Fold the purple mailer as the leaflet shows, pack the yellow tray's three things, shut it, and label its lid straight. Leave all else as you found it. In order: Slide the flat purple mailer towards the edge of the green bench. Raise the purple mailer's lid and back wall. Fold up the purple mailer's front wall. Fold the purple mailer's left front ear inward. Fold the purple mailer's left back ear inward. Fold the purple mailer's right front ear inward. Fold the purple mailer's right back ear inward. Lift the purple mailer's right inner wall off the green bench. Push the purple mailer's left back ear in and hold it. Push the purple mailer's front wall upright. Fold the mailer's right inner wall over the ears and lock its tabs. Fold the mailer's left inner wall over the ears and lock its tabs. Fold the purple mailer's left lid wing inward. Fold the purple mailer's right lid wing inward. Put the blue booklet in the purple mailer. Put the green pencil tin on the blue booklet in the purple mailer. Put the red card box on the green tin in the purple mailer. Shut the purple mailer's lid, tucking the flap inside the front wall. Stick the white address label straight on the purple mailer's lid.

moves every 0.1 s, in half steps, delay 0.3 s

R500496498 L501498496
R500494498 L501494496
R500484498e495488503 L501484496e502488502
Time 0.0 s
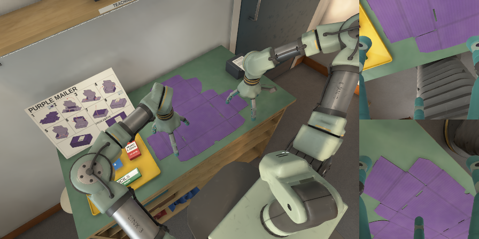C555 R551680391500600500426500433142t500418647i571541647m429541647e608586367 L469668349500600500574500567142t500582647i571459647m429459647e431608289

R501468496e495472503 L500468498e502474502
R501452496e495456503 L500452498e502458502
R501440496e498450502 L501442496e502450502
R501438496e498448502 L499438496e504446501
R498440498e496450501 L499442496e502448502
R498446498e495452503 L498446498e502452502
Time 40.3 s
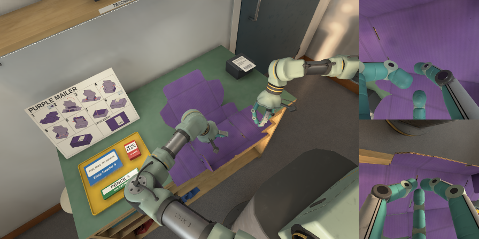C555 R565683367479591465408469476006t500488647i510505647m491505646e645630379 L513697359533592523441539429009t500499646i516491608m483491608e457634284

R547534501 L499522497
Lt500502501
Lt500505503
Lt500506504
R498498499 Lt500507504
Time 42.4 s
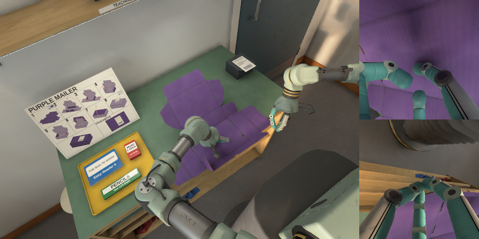C555 R585695368484590460408471473002t500500647i510508650m489507650e661633372 L515707359534592522439539431011t500498645i517491608m483491608e462642285

Rt500500501i498499499m505497499
Rt500493505i495496493m510494490
Rt500480512i498496476m504498476 Lt500518508
Rt500477511i505498460m496503460
Rt500479508i509502465m491506466
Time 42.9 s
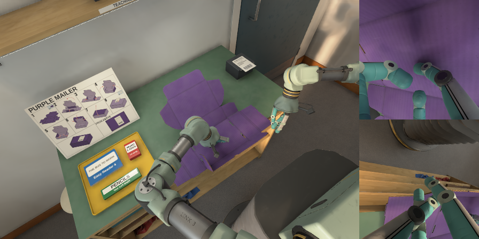C555 R585695368484590460408471473024t500529634i511511654m486507655e661633372 L515707359534592522439539431010t500498646i516491608m483491608e462642285

Rt500480508m494506479 Lt500519508
Rt500487505i502503488m499503488
Rt500495502i502502495m498502495
Rt500498501
R493500496 Lt500519508
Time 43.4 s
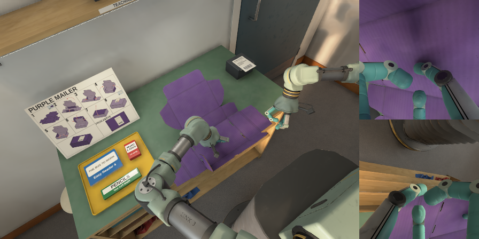C555 R585695368484590460408471473008t500503646i515508612m485508612e661633372 L515707359534592522439539431010t500499646i517491608m483491608e461642285

R480508487
R462520474
R438536459 Lt500519508
R426538456
R434520473 Lt500520508
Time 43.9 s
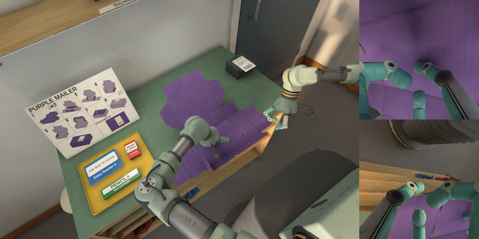C555 R584696367484590460408471473009t500500647i516510609m484509608e660633372 L515707359534592522439539431010t500499646i516491608m483491608e461642285

R453494499501500503500
R465476525502504508500
R468468536504508512500
R461468539505512515500t500500499
R453470534507512519500
